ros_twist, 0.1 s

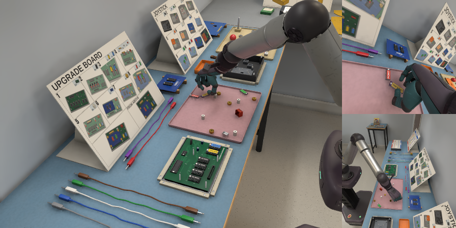R 592 -208 20, 0 0 -100, 87 -49 0, 12, tips 17 28 107, 17 66 108, 7 44 74, -10 40 66, -22 39 60. Base. Camera 276 859 693, 33 -75 -57, -92 -39 -3

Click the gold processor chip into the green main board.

twist: {linear: {x: -0.005, y: -0.002, z: -0.013}, angular: {x: 0.00, y: 0.00, z: 0.00}}
gripper: {position: 0.012}
thumb: {thumb_x: 0.000, thumb_y: 0.000, thumb_z: 0.000}
index: {index_x: 0.000, index_y: 0.000, index_z: 0.000}
middle: {middle_x: 0.000, middle_y: 0.000, middle_z: 0.000}
ring: {ring_x: 0.000, ring_y: 0.000, ring_z: 0.000}
little: {little_x: 0.000, little_y: 0.000, little_z: 0.000}
cmd_vel: {linear: {x: 0.000, y: 0.000}, angular: {z: 0.00}}
